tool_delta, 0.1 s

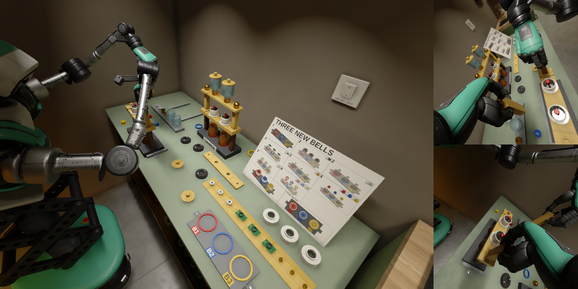R -305 428 777, 0 100 0, -59 0 81, 18, tips 15 28 124, 23 60 125, 6 60 125, -10 42 56, -22 41 52. L -323 359 961, 0 100 -1, -88 0 48, 18, tips 14 -30 124, 23 -62 125, 6 -63 125, -10 -43 56, -22 -41 51. Base. Camera 1443, 3 62 78, 100 -4 0

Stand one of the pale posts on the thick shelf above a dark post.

R500500505500500500486t501511497i499494499m500495498r500500500l500500500 L500500500500500500485t501489497i499505499m500505498r500500500l500500500 B500500500
